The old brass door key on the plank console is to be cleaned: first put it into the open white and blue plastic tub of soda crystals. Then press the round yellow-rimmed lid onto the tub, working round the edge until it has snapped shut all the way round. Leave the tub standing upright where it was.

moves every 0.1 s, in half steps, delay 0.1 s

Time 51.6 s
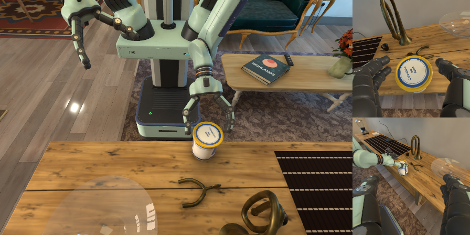C552 R451574378564552443429510430152t500408677i515590678m485590678e400478481 L532623336509555417401512497115t500573677i515437678m485435680e563507408

L502504501488500501500
L502504501488498501500m500499500
L500502500489498499500
L497502501489498499500
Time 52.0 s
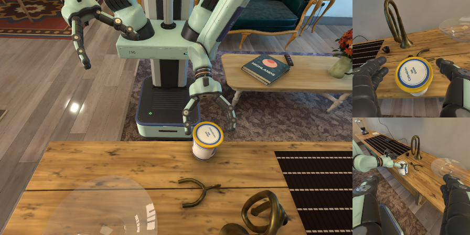C552 R451574378564552443429510430152t500408677i515590678m485590678e400478481 L533623336510548413401512495124t500574677i515428678m485427678e562510405

L499504502488498501500
L500508500490500502500
L500516500
L500522500498500499500
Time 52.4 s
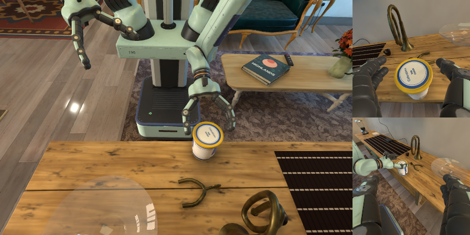C552 R451574378564552443429510430152t500408677i515590678m485590678e400478481 L532623336511542410401511493124t500574677i515428678m485427678e560514402

L499526502
L500524500
L502518501
L502514501
